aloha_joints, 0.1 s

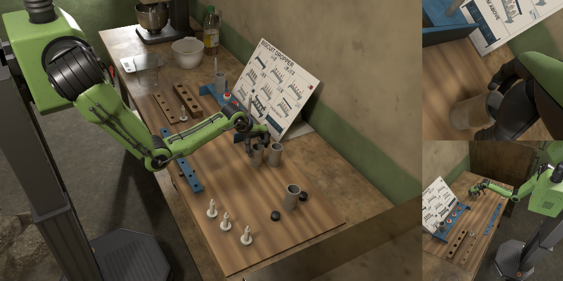R joints 21 4 83 -64 -19, 611 -211 93, 7 -27 -96, 97 24 0, 63, tips 15 8 124, 24 86 126, 6 86 125, -10 41 66. Torso joints 887. Base. Camera -13 -934 969, 38 64 -66, 86 -50 0
[0.362, 0.072, 1.456, -1.125, -0.339, 0.66, 0.015, 0.008, 0.124, 0.024, 0.086, 0.126, 0.006, 0.086, 0.125, -0.010, 0.041, 0.066, 0.887, 0.000, 0.000, 0.000]

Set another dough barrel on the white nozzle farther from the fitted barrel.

[0.361, 0.074, 1.457, -1.126, -0.338, 0.61, 0.015, 0.012, 0.124, 0.024, 0.082, 0.126, 0.006, 0.082, 0.125, -0.010, 0.041, 0.066, 0.887, 0.000, 0.000, 0.000]
